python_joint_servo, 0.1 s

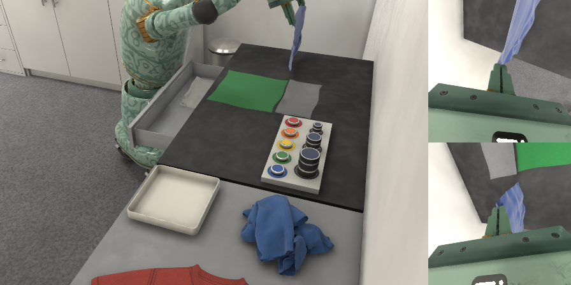R joints 140 24 -84 74 -132 117 -80, 701 -140 1009, 44 0 -90, -90 -1 -44, 2. L joints 134 13 -74 68 123 -126 8, 700 74 1008, 44 0 -90, -90 0 -44, 2. Torso joints 80. Base. Camera 917 -1603 1553, -27 75 -61, 94 34 0
right.servo_j([2.438, 0.412, -1.471, 1.285, -2.295, 2.045, -1.395])
right.gripper.move(0.002)
left.servo_j([2.343, 0.224, -1.298, 1.187, 2.152, -2.201, 0.139])
left.gripper.move(0.002)
torso.move(0.080)
base.move(0.000, 0.000, 0.000)

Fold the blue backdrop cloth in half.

right.servo_j([2.437, 0.415, -1.471, 1.290, -2.298, 2.044, -1.391])
right.gripper.move(0.000)
left.servo_j([2.343, 0.227, -1.300, 1.191, 2.149, -2.202, 0.142])
left.gripper.move(0.000)
